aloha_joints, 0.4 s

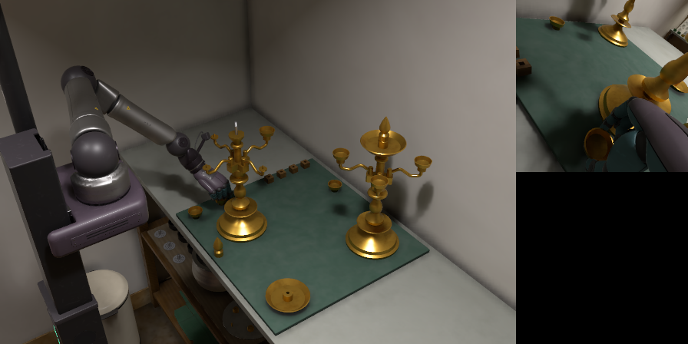R joints -77 85 -48 104 46 19 85, 465 141 45, 16 7 -98, 42 -91 0, 25, tips 15 18 125, 15 72 126, 6 44 65, -10 41 58, -22 41 53. Torso joints 893. Base. Camera -218 -1239 1258, 42 69 -59, 85 -53 -3
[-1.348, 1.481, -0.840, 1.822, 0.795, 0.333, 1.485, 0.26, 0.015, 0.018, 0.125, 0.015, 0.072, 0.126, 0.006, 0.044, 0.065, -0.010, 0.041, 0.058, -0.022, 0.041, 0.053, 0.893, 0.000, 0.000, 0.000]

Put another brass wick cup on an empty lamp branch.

[-1.455, 1.352, -0.982, 1.950, 0.763, 0.517, 1.534, 0.11, 0.014, 0.025, 0.124, 0.015, 0.065, 0.124, 0.006, 0.045, 0.065, -0.010, 0.041, 0.059, -0.021, 0.041, 0.053, 0.894, 0.000, 0.000, 0.000]
